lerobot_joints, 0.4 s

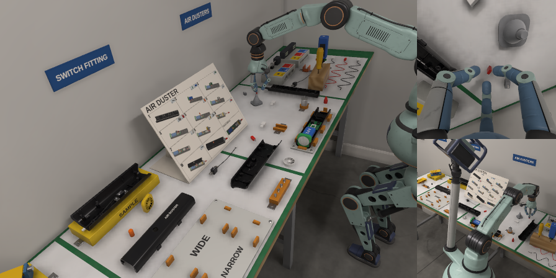R joints -14 50 53 -3 67 -22, 623 158 846, 1 0 -100, 80 60 0, 26, tips 0 -21 147, 18 11 146, -18 11 147. Torso joints 202. Base. Camera -275 1242 1498, 65 -52 -55, -68 -72 -12
{"j1.pos": -13.9, "j2.pos": 50.4, "j3.pos": 52.6, "j4.pos": -2.9, "j5.pos": 66.6, "j6.pos": -21.7, "grip.pos": 18, "thumb_x.pos": 0.0, "thumb_y.pos": -21.1, "thumb_z.pos": 146.7, "index_x.pos": 18.2, "index_y.pos": 10.9, "index_z.pos": 146.3, "middle_x.pos": -18.1, "middle_y.pos": 10.8, "middle_z.pos": 146.7, "t1.pos": 202.0, "forward.pos": 0.0, "left.pos": 0.0, "turn_left.pos": 0.0}

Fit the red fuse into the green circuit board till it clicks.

{"j1.pos": -13.7, "j2.pos": 51.5, "j3.pos": 52.8, "j4.pos": -2.9, "j5.pos": 65.2, "j6.pos": -24.1, "grip.pos": 19, "thumb_x.pos": 0.0, "thumb_y.pos": -21.1, "thumb_z.pos": 146.6, "index_x.pos": 18.2, "index_y.pos": 11.0, "index_z.pos": 146.3, "middle_x.pos": -17.9, "middle_y.pos": 10.5, "middle_z.pos": 146.5, "t1.pos": 202.0, "forward.pos": 0.0, "left.pos": 0.1, "turn_left.pos": 0.0}
